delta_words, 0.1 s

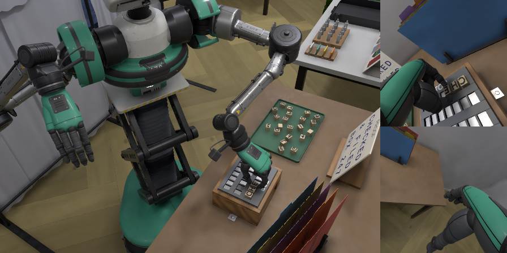R -291 589 561, 0 100 0, 48 0 -88, 96, tips 15 -12 123, 21 106 124, 4 106 125, -13 107 122, -28 104 102. L 156 851 618, 4 100 -1, -85 4 52, 11, tips 15 -29 124, 15 -65 126, 7 -45 63, -10 -43 56, -22 -41 51. Base. Camera 954, -3 70 72, 100 5 0

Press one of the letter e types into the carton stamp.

R right 0t500500500i500500500m500500500r500500500 L up 9 tipaway 0 open 4t500504500i500497499m500502505r500501504l500501503
